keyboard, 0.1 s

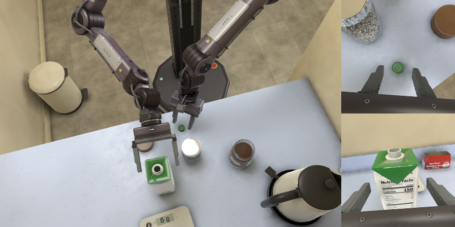R -99 828 201, 15 26 -95, -99 0 -16, 104. L -27 965 392, -18 91 -38, -90 0 43, 52. Camera 1001, -7 91 41, 100 7 0

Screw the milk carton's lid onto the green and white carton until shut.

R> d2 f1 s10 x4 L> a1 f6 s2 x4
